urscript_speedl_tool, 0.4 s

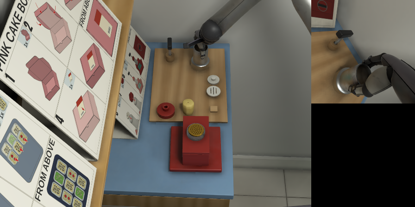R 101 1268 1326, 0 100 0, -17 0 99, 45, tips 13 11 105, 20 68 106, 5 68 105, -8 34 51. Base. Camera 1352, -3 76 65, 100 4 0

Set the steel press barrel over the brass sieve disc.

speedl(in_tool([0.018, -0.070, -0.071, 0.01, 0.00, -0.51]), a=5)
rq_move(161)
set_thumb([0.000, 0.000, 0.000])
set_index([0.000, 0.000, 0.000])
set_middle([0.000, 0.000, 0.000])
set_ring([0.000, 0.000, -0.004])
set_base([0.000, 0.000, 0.000])
